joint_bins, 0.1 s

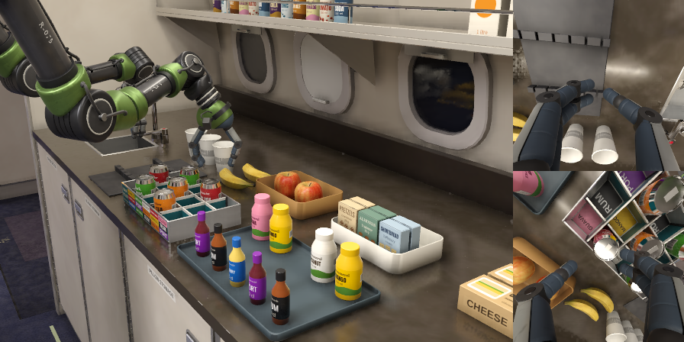R joints -21 20 82 -36 -85 -115, 605 -90 148, -1 1 -100, -69 72 2, 59, tips 0 -39 146, 12 37 147, -12 37 146. L joints 9 27 68 -38 -82 -107, 637 373 127, 0 0 -100, 16 99 0, 12, tips 0 15 145, 12 -14 147, -12 -14 146. Torso joints 836. Base. Camera -192 -1174 579, 62 72 -32, 76 -65 -1

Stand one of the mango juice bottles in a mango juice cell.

137 124 134 131 132 120 120 128 128 128 128 128 128 128 128 128 128 128 128 128 128 128 24 128 128 128 128 128 128 128 128 128 128 128 128 128
